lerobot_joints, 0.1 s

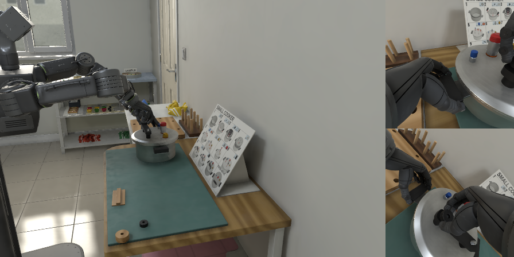R joints 101 21 -108 99 60 -70 89, 563 -16 165, 0 0 -100, 100 -2 0, 23, tips 13 21 104, 20 55 105, 6 57 106, -9 36 47, -18 35 43. L joints 103 26 -141 83 64 7 99, 615 59 92, -10 -64 -76, -99 16 0, 60, tips 13 -3 104, 18 -76 105, 3 -76 105, -11 -76 102, -23 -77 91. Torso joints 707. Base. Camera 184 -1386 624, 40 86 -33, 91 -42 0
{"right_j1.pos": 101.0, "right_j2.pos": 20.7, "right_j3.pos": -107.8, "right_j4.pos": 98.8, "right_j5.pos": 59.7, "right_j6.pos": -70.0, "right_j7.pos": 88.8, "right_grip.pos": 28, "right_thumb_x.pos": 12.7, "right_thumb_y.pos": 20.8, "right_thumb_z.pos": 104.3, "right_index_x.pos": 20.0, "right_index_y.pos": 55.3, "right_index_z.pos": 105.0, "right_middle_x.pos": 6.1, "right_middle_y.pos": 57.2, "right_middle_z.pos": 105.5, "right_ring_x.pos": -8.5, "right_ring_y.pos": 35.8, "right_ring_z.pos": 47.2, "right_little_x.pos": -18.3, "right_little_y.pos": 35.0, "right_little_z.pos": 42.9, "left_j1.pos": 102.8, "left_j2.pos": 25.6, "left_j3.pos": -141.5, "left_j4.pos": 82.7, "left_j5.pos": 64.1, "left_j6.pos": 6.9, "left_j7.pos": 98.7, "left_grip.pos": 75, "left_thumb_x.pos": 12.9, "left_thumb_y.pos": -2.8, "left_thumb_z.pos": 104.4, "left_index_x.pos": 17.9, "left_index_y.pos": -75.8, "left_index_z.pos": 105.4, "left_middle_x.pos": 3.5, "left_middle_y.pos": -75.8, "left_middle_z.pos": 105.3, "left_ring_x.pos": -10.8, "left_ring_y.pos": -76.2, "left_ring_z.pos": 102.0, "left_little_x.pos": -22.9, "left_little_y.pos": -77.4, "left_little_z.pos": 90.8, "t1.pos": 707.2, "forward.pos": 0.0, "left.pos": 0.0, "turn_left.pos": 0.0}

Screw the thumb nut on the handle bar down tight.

{"right_j1.pos": 102.1, "right_j2.pos": 26.1, "right_j3.pos": -108.3, "right_j4.pos": 99.3, "right_j5.pos": 64.9, "right_j6.pos": -54.7, "right_j7.pos": 64.0, "right_grip.pos": 36, "right_thumb_x.pos": 12.7, "right_thumb_y.pos": 15.8, "right_thumb_z.pos": 104.4, "right_index_x.pos": 20.0, "right_index_y.pos": 59.3, "right_index_z.pos": 105.0, "right_middle_x.pos": 6.1, "right_middle_y.pos": 61.2, "right_middle_z.pos": 105.5, "right_ring_x.pos": -8.8, "right_ring_y.pos": 35.3, "right_ring_z.pos": 46.9, "right_little_x.pos": -17.9, "right_little_y.pos": 34.5, "right_little_z.pos": 43.2, "left_j1.pos": 103.0, "left_j2.pos": 25.5, "left_j3.pos": -141.7, "left_j4.pos": 82.8, "left_j5.pos": 64.1, "left_j6.pos": 7.1, "left_j7.pos": 98.9, "left_grip.pos": 56, "left_thumb_x.pos": 12.4, "left_thumb_y.pos": -8.1, "left_thumb_z.pos": 104.5, "left_index_x.pos": 17.4, "left_index_y.pos": -72.7, "left_index_z.pos": 105.8, "left_middle_x.pos": 3.8, "left_middle_y.pos": -74.8, "left_middle_z.pos": 105.1, "left_ring_x.pos": -10.0, "left_ring_y.pos": -76.6, "left_ring_z.pos": 101.9, "left_little_x.pos": -22.8, "left_little_y.pos": -77.5, "left_little_z.pos": 91.1, "t1.pos": 706.9, "forward.pos": 0.0, "left.pos": 0.0, "turn_left.pos": 0.0}
